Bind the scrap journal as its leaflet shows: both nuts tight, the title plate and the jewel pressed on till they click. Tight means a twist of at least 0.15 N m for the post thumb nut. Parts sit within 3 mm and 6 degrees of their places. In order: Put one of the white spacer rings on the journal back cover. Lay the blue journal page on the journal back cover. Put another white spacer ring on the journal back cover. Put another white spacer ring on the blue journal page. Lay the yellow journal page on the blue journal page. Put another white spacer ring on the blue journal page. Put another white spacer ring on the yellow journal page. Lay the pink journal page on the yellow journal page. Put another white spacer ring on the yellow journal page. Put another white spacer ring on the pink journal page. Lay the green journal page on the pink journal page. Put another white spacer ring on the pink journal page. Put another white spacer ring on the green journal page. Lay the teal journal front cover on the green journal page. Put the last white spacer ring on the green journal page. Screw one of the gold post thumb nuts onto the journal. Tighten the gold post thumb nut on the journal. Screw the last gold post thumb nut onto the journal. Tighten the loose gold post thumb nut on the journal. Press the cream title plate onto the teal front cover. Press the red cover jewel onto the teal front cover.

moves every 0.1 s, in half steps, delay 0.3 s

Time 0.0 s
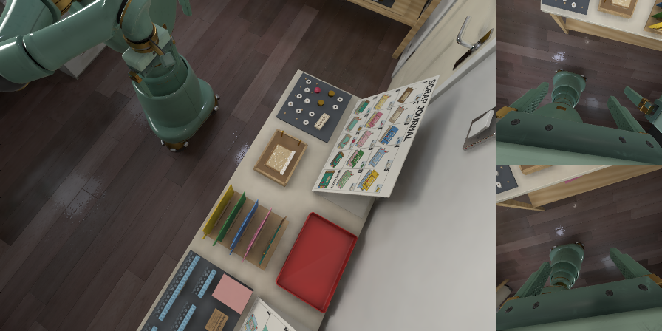C572 R443653364500600500448501414110e375612341 L471629407501600500448500415110e486590476

hold
R500504500 L500504500
R500516500e500504500 L500516500e500508500
R500532500e499514498 L502532499e506524500
R502544499e501526496 L504544499e513540496
R502550499501500502500e502534493 L502550499501500502500e519550494
R500552500e501538491 L498552501e521552493
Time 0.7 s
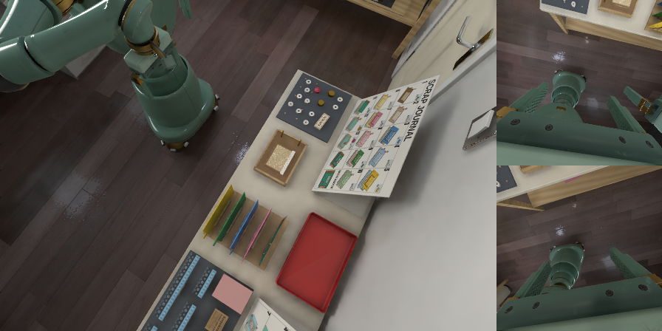C572 R443656364500600500448500414110e375613341 L471632407501600500448500415110e486591476

R500540500e502534493 L498542501e517544495
R499534503e502532493 L498534501e515542493
R499538503e501536491 L501538502e518548492
R500540500e501536491 L501538502e518548492
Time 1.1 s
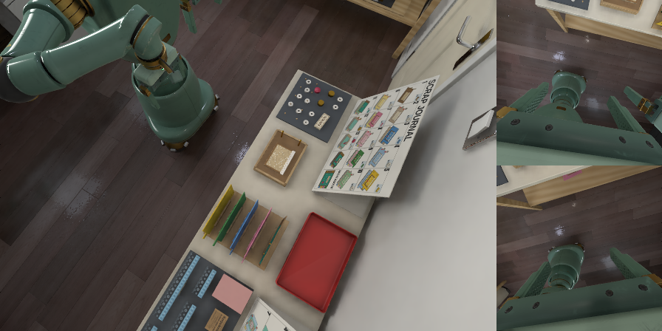C572 R444667364499600501448500414110e375620339 L471644407500600500448500415110e490602475

R500536500e501534491 L501536502e518550490
R499538503e501538491 L499540503e518550492
R497538503e499538492 L498538501e518546492
R497528503499500498500e498530494 L498528501e514538491
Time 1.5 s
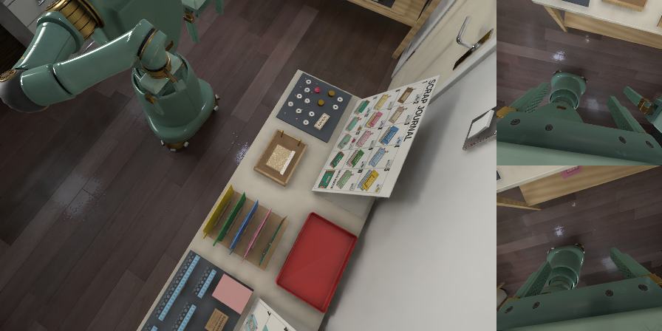C572 R443676364499600501448500414110e376628337 L471652407500600500448500415110e494612473

R497512503e497516497 L495514504499500498500e508526493
hold
hold
hold
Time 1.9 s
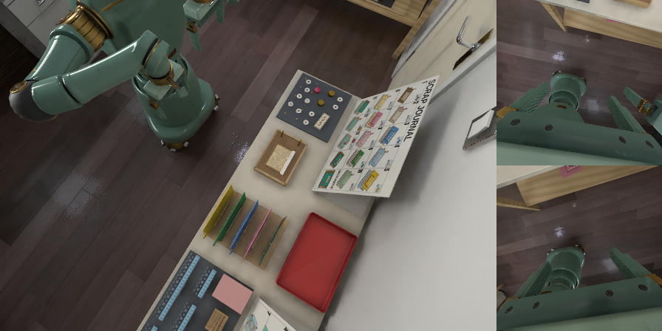C572 R443683364500600500448500414110e376635336 L471660407500600500448500415110e498622471

R500500500 L498502501
hold
hold
B502499500
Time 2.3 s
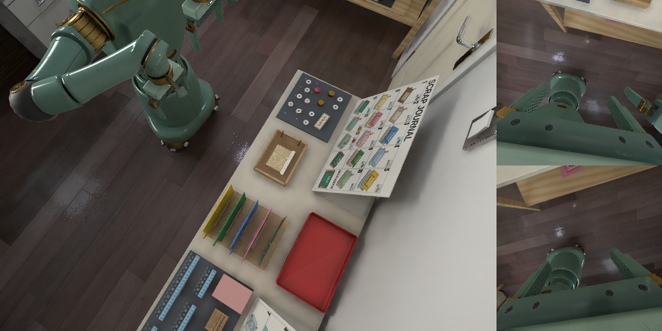C572 R443683364500600500448500415110e376636336 L471659407501600500448500415110e498623471

B504497501
B505496501
B506495501
B508493501
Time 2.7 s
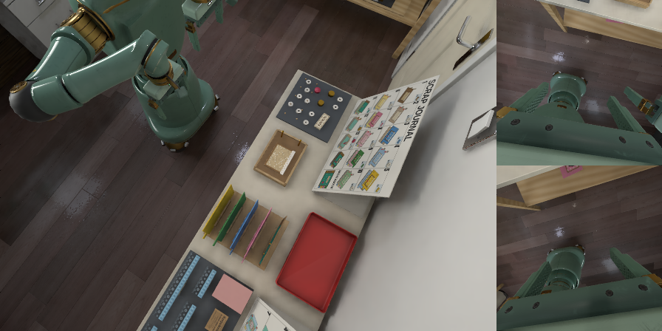C572 R443683364500600500448500414110e376636335 L471659407501600500448500415110e499623470

B510492502
B512491502
B513490502
B514489503
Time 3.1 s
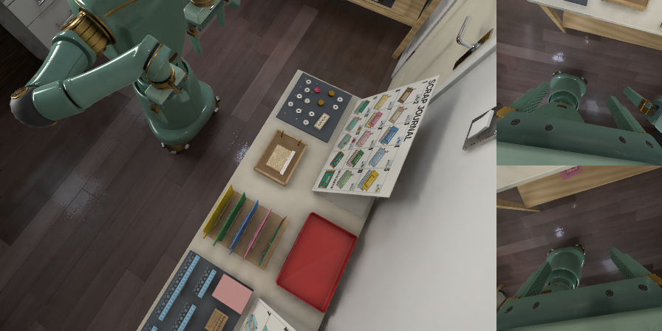C572 R445683360500600500448500414110e378636332 L472659403501600500448500414110e500623467

B516487503
B517486503
B518486503
B519485503
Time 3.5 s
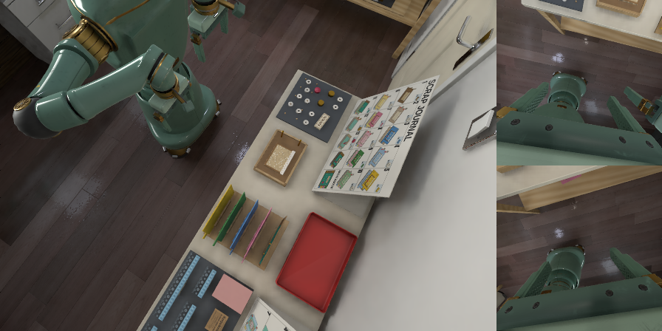C572 R448683353500600500449500414110e381636325 L475659397501600500449500414110e502623461

B520484503
B521483504
B522483504
B522482504
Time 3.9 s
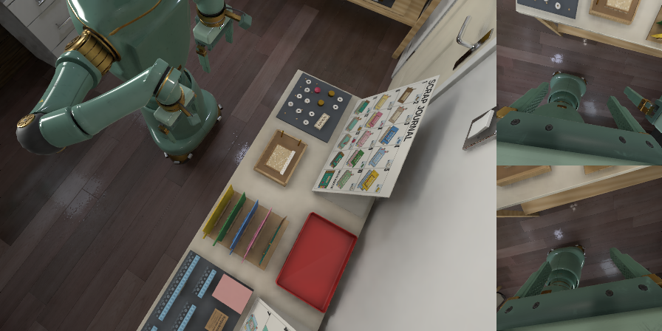C572 R452683344500600500450500413110e385636315 L479660387501600500450500413110e505623453

B522482504
B523482504
B524481504
B524481504
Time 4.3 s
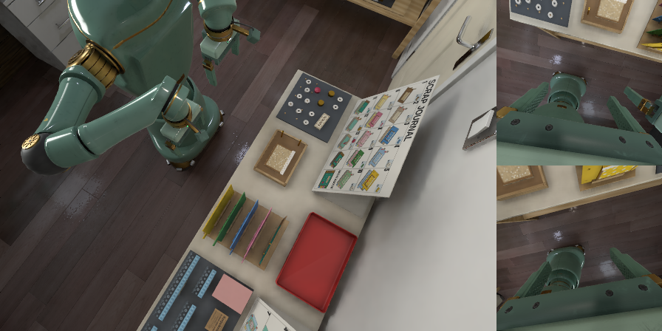C572 R458683333500600500451500413110e391636303 L484660377501600500451500413110e509623442

B523482504
B522482504
B522482504
B523482503
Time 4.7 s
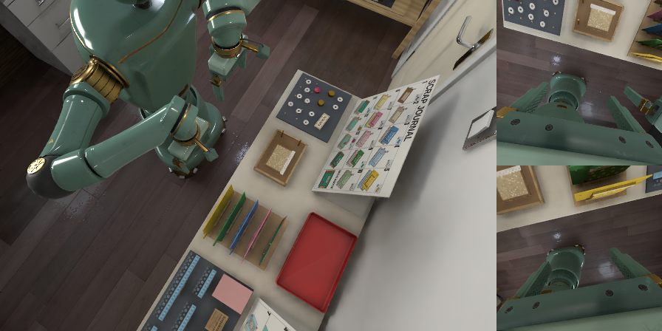C572 R464683321500600500452501412110e397636291 L489660365501600500452500412110e513623431

B522483503
B521484504
B520484504
B519485503
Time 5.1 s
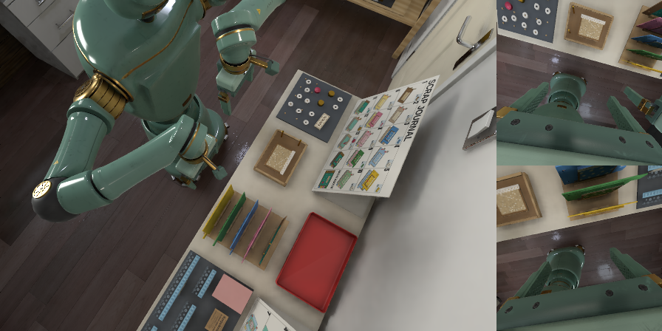C572 R469683309500600500453500412110e403636278 L494660354501600500453500412110e518623420

B518486503
B517486503
B516487503
B514489502
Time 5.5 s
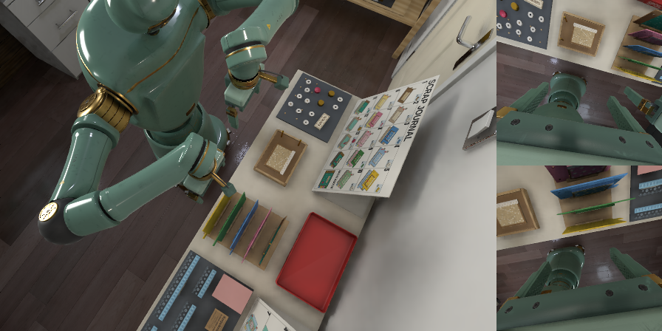C572 R474683300500600500454501411110e409636268 L499660344501600500454500411110e522623411

B513490502
B512490502
B510492502
B508494502
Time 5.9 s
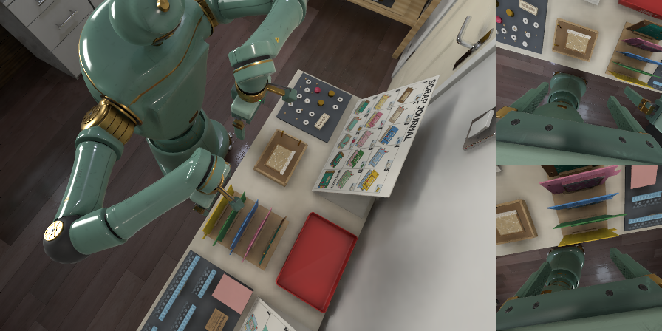C572 R478683292500600500455500411110e413636259 L503660337501600500455500411110e525623403

B507494501
B505496501
B504497501
hold
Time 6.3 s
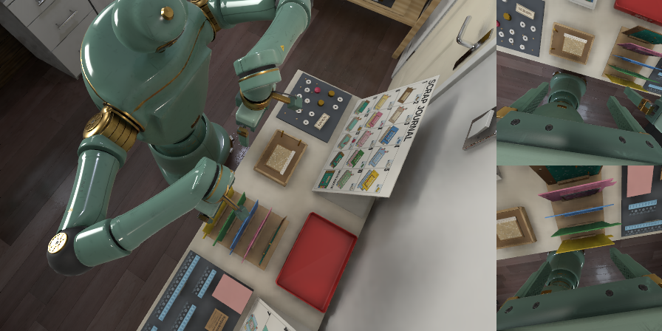C572 R481683287500600500455500411110e416636254 L505660333501600500455500411110e527623399

hold
hold
hold
hold
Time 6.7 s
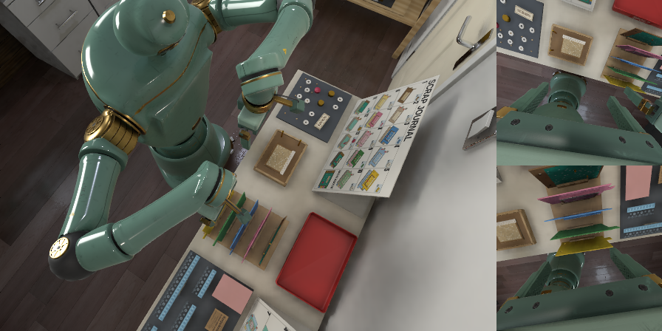C572 R482683286500600501455501410110e417636252 L506660331501600500455500410110e528623397

R521492493501506489500 L520504485488500495495
R550482484505514475491 L545508465475500489484
R588472472508526460500 L578510442459502477500
R615464459508534441488e503512497 L606504422444508463471e544588507
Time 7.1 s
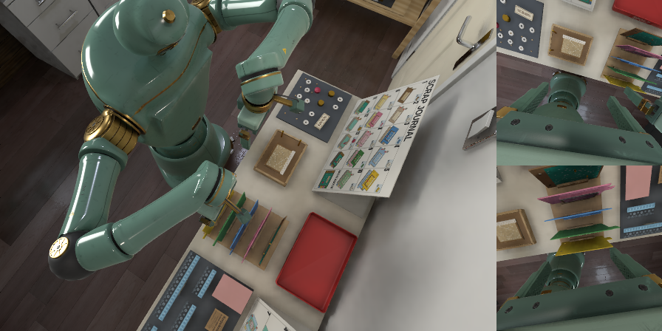C572 R482683286501600500455501411110e417636252 L506660330501600499455499411110e528623397

R622460447506538420500e474546483 L614480424438522444500e542600508
R606452437503536405489 L603456436441530426474
R560424437493528397500 L568444457452536415500
R514394445479518395489 L532442481465538408491
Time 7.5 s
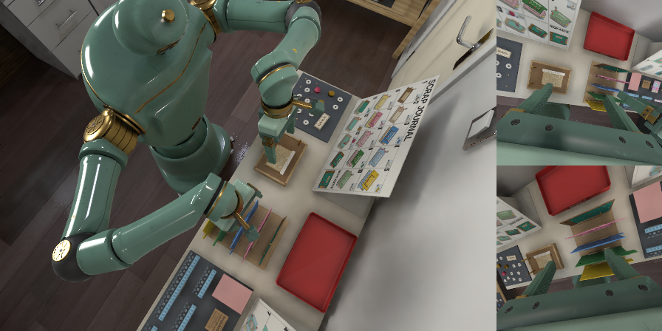C572 R504676279537593502442525423091e417639251 L526661317521591465448481417083e535636398

R485376454469506401500 L510456497475540407500
R476372457461496412488 L502476499484538411497
R479394467458490427500 L500490500490536423500
R483426480456486449500 L496496499494534441500
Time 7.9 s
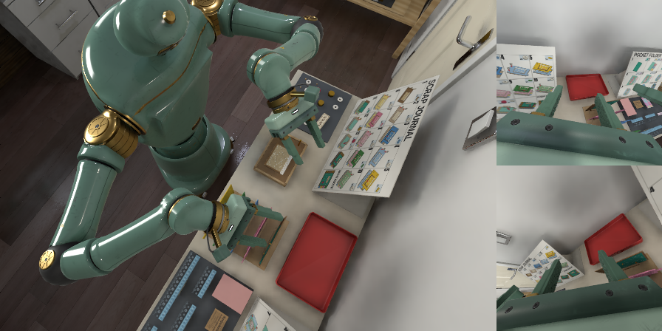C572 R514658265590542486462558428069e402652248 L538650309552550431420502441061e541653402

R488444487458484461500 L496498501495532451500
R490450488459484463487e487526504 L496500501496532453497e510518558
R492468494461482470500e499532503 L494502502497530459500
R496492499463480482500 L494500502497526465500
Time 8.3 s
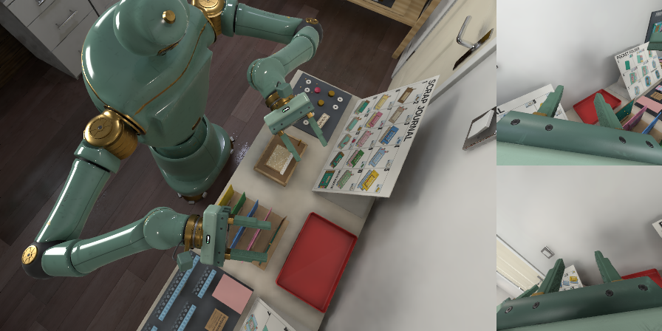C572 R510637259599491490495544410057e387659250 L538648309549517415418543462058e545664412

R501508504465480490500 L496500501498524467500
R503514503466480492500 L496502501499524469500
R501516497466482492500e525556500 L497504503499524469500
R499522496465478494489e525542500 L495502504497528465503
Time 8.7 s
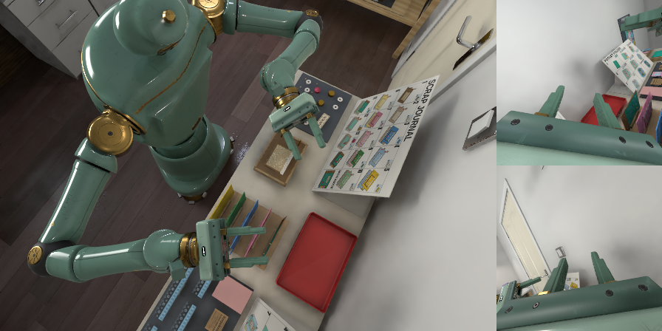C572 R509633258596473509514517402044e385665251 L537648309533504406428566478055e546667423

R494560495453466504500e531530499 L489504504499542450500
R493604490444458516493e536516495 L487508504498554434493
R485620480449456525500e539498492 L488508508496560428500
R476624472458460534500 L489512512497562425500
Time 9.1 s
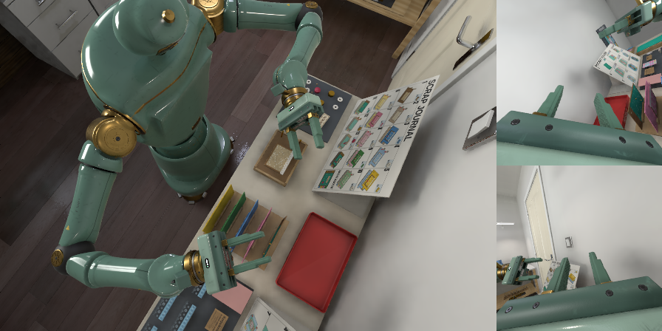C572 R509639257591475533531489406033e391676251 L536649309512497401446584491058e547667431

R463624468467464542500 L489518518500562420497
R447624464473466548500 L488528521501564416493
R425616467480472550500 L487542525502564413500
R402602475485478553500 L486556530505562410492
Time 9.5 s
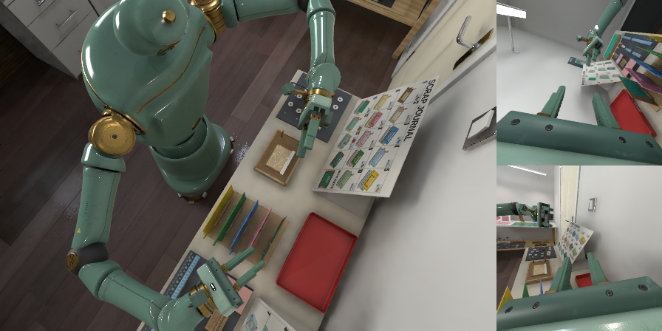C572 R505666251577509563563468429030e399678249 L533652311466502406499600502048e546650435

R407576483491482545500 L486578542507554410500
R432548490493488532500 L489608558508544413493e487462500
R461528496496494520500 L501624571513538420500e488464514
R485510499 L517622579517532429500e490470520
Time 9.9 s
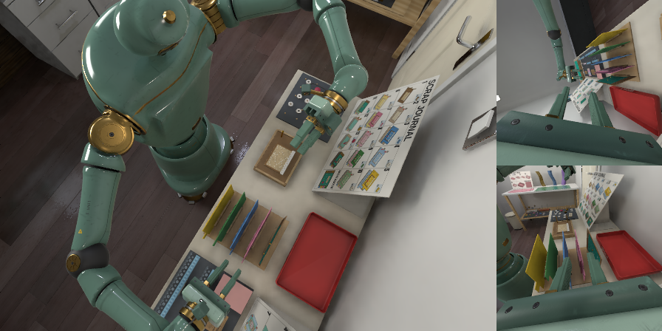C572 R487690245553542573584487447030e401674248 L531663317439538430561579490037e544640425

L535602590523532434500e484460516
L555574608531536433500e477448520
L565562614536534440500e486470521
L565570607537526451503e503508524
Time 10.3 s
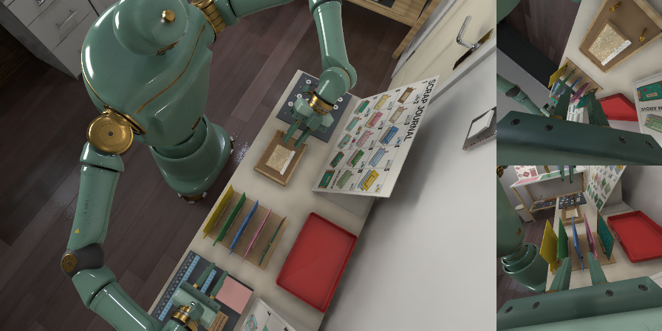C572 R481695243545549575587496450030e399673248 L532690334456576452590536474030e541633428

L564586595535520459500e514530517
L558596582532516469495e519546509
Re500500500 L546584565526512477500e519550507
L532562547518508484500e513538507
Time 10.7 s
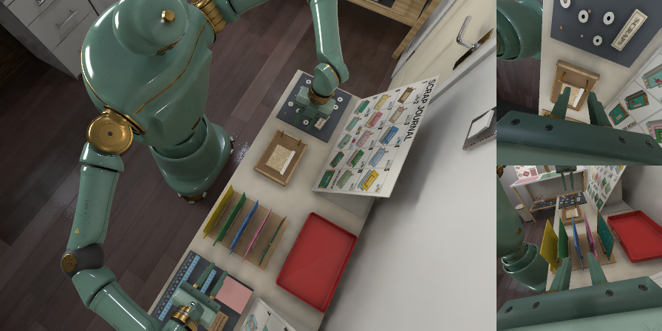C572 R481695244545549574587496450030e399673248 L546706358484597482590507457033e539629434

L517534526509502489500e507522502
L505512509505500494500
R498498501
hold
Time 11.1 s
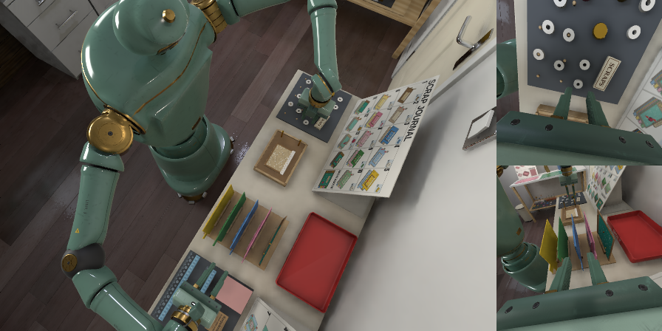C572 R481695244545549574587496450030e399672248 L555723371499600499587501450028e543638436

hold
hold
L496520499
L492540502
L494536502
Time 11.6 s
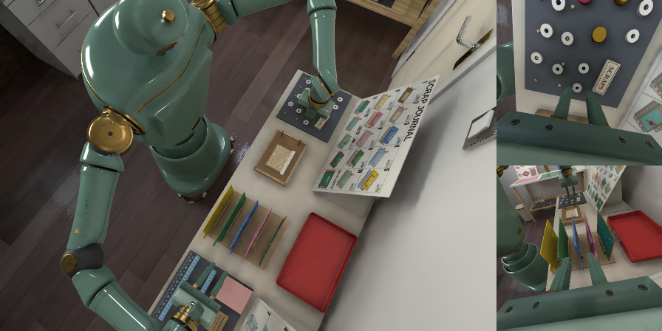C572 R480695244545549574587496450030e399673248 L556723371500600500587500451028e543639436

L496522501
L498510501
hold
hold
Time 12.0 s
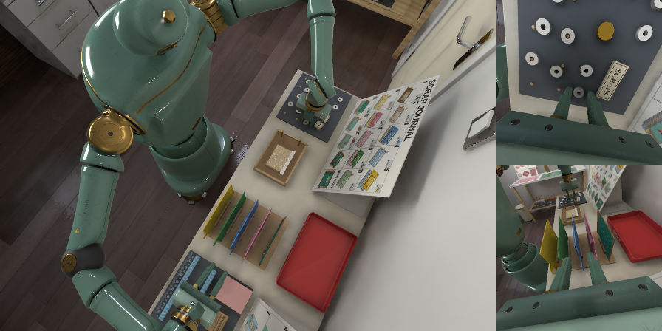C572 R481695244545550574587496450030e399673248 L555730371500600500587500451028e544642435

L499498503500500500484
hold
hold
hold
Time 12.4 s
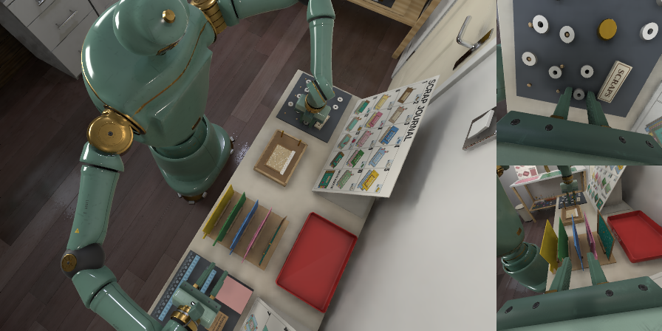C572 R481695244545549574587496450030e399673248 L554731371500600500587500451028e545643435

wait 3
L500470500
L494440495
L469428482
L444430468500502500500
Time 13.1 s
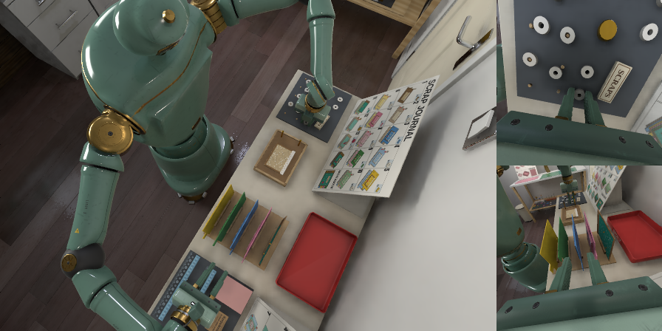C572 R481695244545549574587496450030e399673248 L554730372500600501587500451019e545643435

L425440457
L418456453
L425478457
L440494464
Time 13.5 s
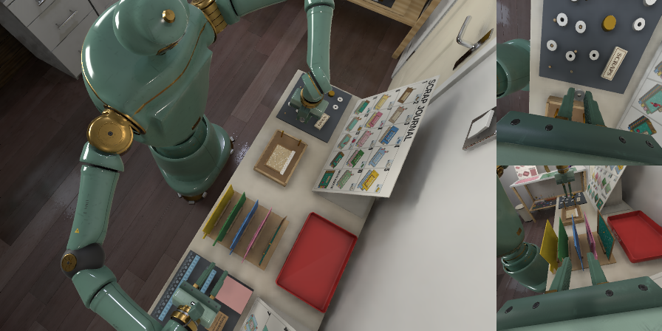C572 R481695244545549574587496450030e399673248 L546715366501600500587499450019e542635434

L466500479
L488500495
hold
hold
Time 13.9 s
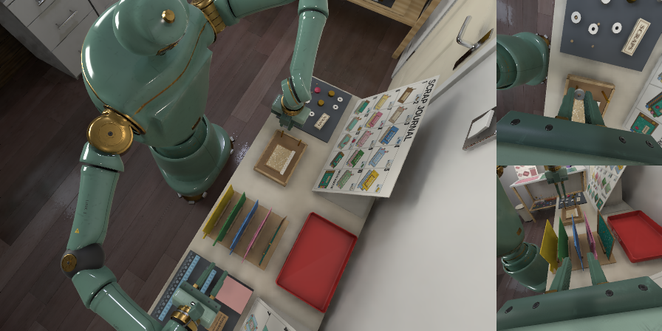C572 R481695244545549574587496450030e399673248 L532711357501600500586500450019e540631425

L498506492
L494512487
L495512491
L499512496
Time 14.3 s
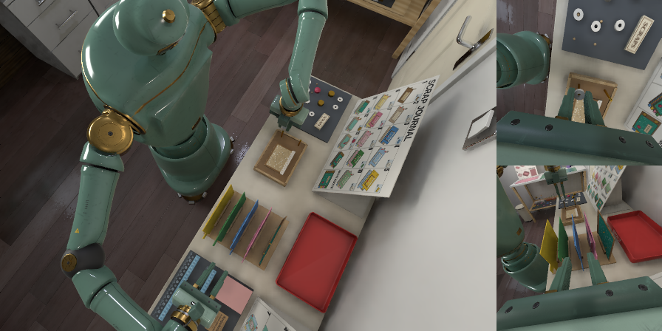C572 R481695244545549574587496450030e399673248 L531711357500600500587500450019e540631424

L500514500
L498520501
L499530503
L501540502
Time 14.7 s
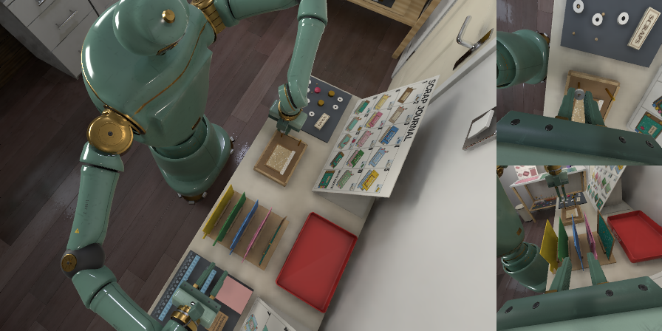C572 R480695244545549574587496450030e399673248 L530714355500600500587500450019e541633421

L500544500
L500542500500500500515e505520490
L498526501500500500505e501510491
hold
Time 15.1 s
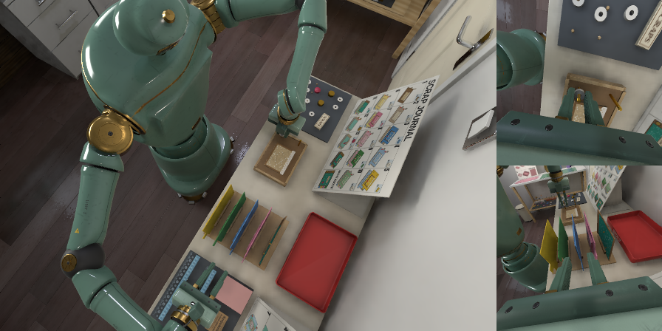C572 R481695244545549574587496450030e399673248 L530722355500600500587500450019e542637420

hold
hold
hold
hold
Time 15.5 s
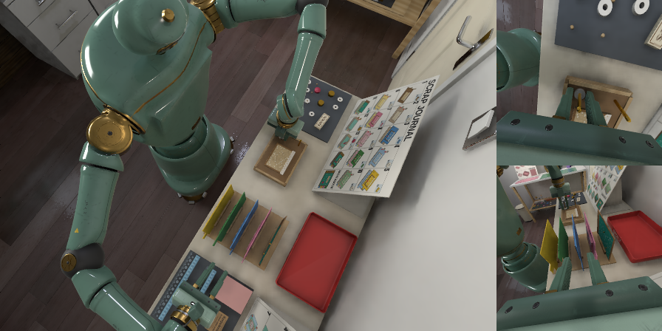C572 R480695244545549574587496450030e399672248 L530727355500600500586500450024e543639418

hold
hold
L501498502
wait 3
R503512516 L501482504
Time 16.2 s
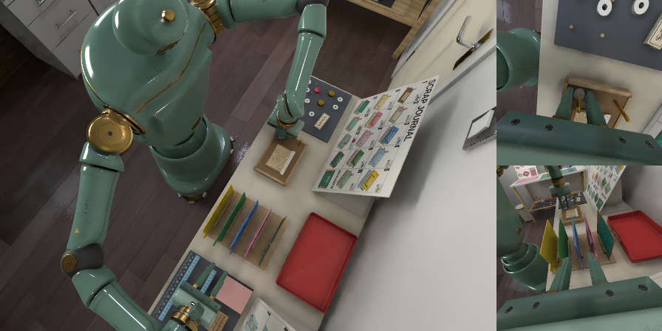C572 R481695244545549574587496450030e399672248 L530726355500600500586500450024e543639418

R508528533501498502500 L507468515
R519542555 L528470542
R531554572501500502500 L553480567500498500503
R537554576 L574490573
R537546570 L586500565
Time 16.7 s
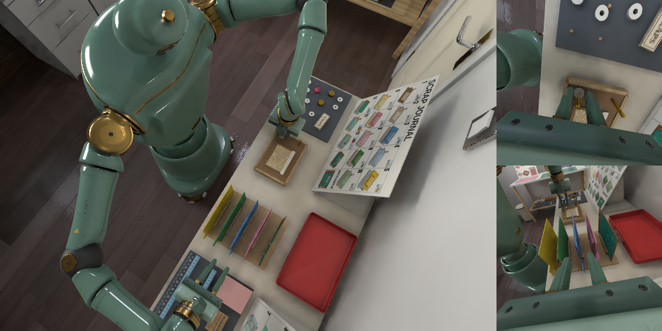C572 R481699247544550575587497451030e398674249 L531723357500600500586500450024e542637421

R527530546 L588510560
R514514523500500500470 L583516556e502528547
R505504509 L561518541499500498500
L537518524499500498504
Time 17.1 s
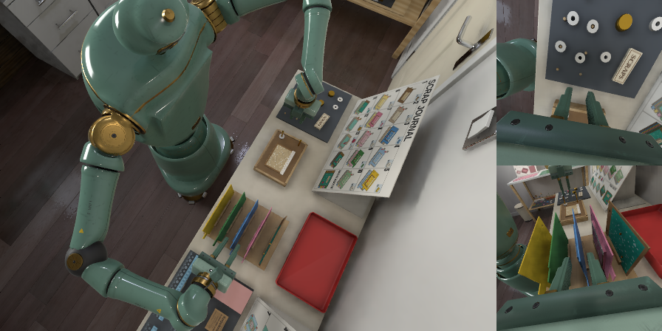C572 R489710263543550575587498451030e398679250 L546721371500600500587500451027e543637437

L516512512
hold
L501500502500500500497
L500498500
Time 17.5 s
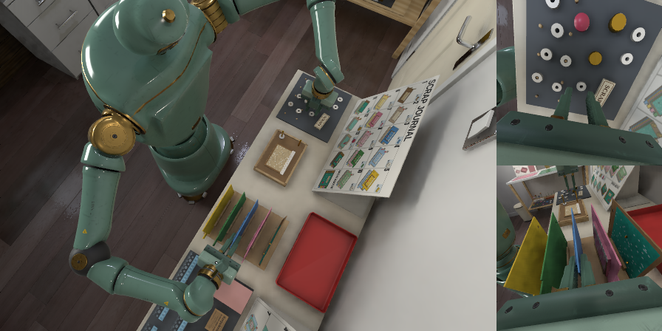C572 R491712266543550575587498451007e399680250 L560725380500600500587500450027e543642445

hold
hold
hold
R499486503 L500514500
